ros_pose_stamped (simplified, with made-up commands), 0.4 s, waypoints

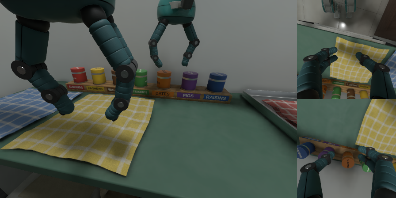R 522 -87 132, 0 0 -100, -7 100 0, 58, tips 0 -38 146, 12 37 147, -12 37 147. L 323 62 112, 1 0 -100, 6 100 0, 45, tips 0 32 146, 12 -31 147, -12 -30 147. Base. Head -3 27. Camera 193 -5 182, 89 -5 -45, -5 -100 0
right_pose: {position: {x: 0.5219, y: -0.0870, z: 0.1318}, orientation: {x: 0.036, y: -0.999, z: -0.001, w: 0.000}}
right_gripper: {position: 0.0580}
right_thumb: {thumb_x: 0.0000, thumb_y: -0.0384, thumb_z: 0.1457}
right_index: {index_x: 0.0115, index_y: 0.0366, index_z: 0.1466}
right_middle: {middle_x: -0.0115, middle_y: 0.0369, middle_z: 0.1468}
left_pose: {position: {x: 0.3232, y: 0.0623, z: 0.1120}, orientation: {x: 0.031, y: 0.999, z: -0.001, w: 0.005}}
left_gripper: {position: 0.0452}
left_thumb: {thumb_x: 0.0000, thumb_y: 0.0318, thumb_z: 0.1458}
left_index: {index_x: 0.0115, index_y: -0.0306, index_z: 0.1468}
left_middle: {middle_x: -0.0115, middle_y: -0.0305, middle_z: 0.1467}
base: {forward: 0.0000, left: 0.0000, turn_left: 0.000}
head: {pan: -0.052, tilt: 0.470}

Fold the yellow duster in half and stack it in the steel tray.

right_pose: {position: {x: 0.5286, y: 0.0580, z: 0.1060}, orientation: {x: -0.033, y: -0.999, z: -0.007, w: 0.000}}
right_gripper: {position: 0.0640}
right_thumb: {thumb_x: 0.0000, thumb_y: -0.0412, thumb_z: 0.1456}
right_index: {index_x: 0.0115, index_y: 0.0398, index_z: 0.1465}
right_middle: {middle_x: -0.0115, middle_y: 0.0401, middle_z: 0.1468}
left_pose: {position: {x: 0.3479, y: 0.1206, z: 0.0864}, orientation: {x: 0.103, y: 0.995, z: -0.006, w: 0.003}}
left_gripper: {position: 0.0640}
left_thumb: {thumb_x: 0.0000, thumb_y: 0.0411, thumb_z: 0.1457}
left_index: {index_x: 0.0115, index_y: -0.0399, index_z: 0.1467}
left_middle: {middle_x: -0.0115, middle_y: -0.0401, middle_z: 0.1466}
